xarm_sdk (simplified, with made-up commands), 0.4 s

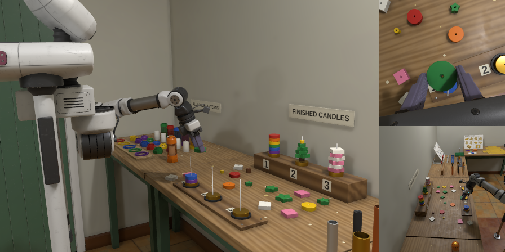R 649 159 164, 37 0 -93, 1 -100 0, 47. Base. Camera 161 -1128 483, 32 93 -17, 94 -33 -3
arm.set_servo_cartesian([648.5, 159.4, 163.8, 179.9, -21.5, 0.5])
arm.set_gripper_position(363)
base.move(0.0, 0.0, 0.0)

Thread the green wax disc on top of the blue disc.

arm.set_servo_cartesian([634.6, 159.4, 163.3, 179.9, -21.6, 0.5])
arm.set_gripper_position(317)
